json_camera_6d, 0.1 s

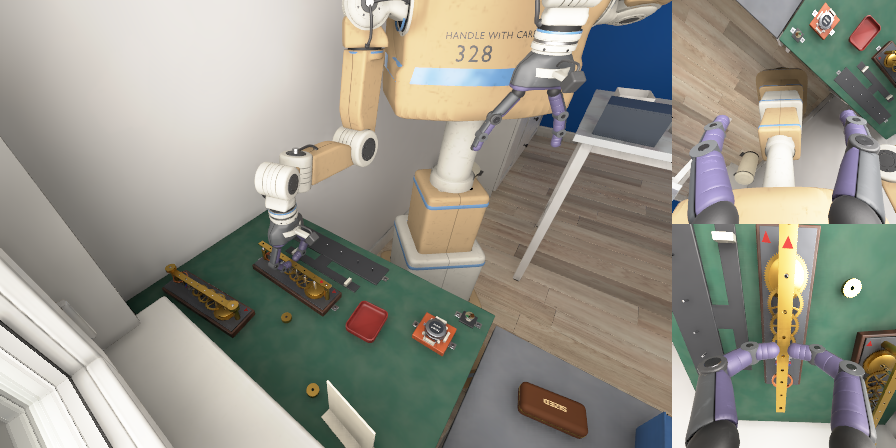R -105 96 748, 3 76 65, -62 52 -58, 8, tips 0 -13 130, 0 12 131. L 333 -151 570, 3 77 64, -100 5 -2, 126, tips 0 75 146, 0 -74 147. Base. Camera 1448, -2 -77 -64
{"right": {"position": [-0.105, 0.096, 0.748], "rotation": [0.782, 0.391, -0.486, -0.623, 0.521, -0.583], "gripper": 0.008, "thumb": [0.000, -0.013, 0.130], "index": [0.000, 0.012, 0.131]}, "left": {"position": [0.333, -0.151, 0.570], "rotation": [0.052, 0.640, -0.767, -0.998, 0.053, -0.024], "gripper": 0.126, "thumb": [0.000, 0.075, 0.146], "index": [0.000, -0.074, 0.147]}, "base": [0.000, 0.000, 0.000]}

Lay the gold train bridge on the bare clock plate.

{"right": {"position": [-0.105, 0.100, 0.751], "rotation": [0.782, 0.391, -0.485, -0.623, 0.521, -0.584], "gripper": 0.000, "thumb": [0.000, -0.009, 0.128], "index": [0.000, 0.004, 0.127]}, "left": {"position": [0.332, -0.151, 0.570], "rotation": [0.052, 0.640, -0.767, -0.998, 0.053, -0.024], "gripper": 0.126, "thumb": [0.000, 0.075, 0.146], "index": [0.000, -0.074, 0.147]}, "base": [0.000, 0.000, 0.000]}
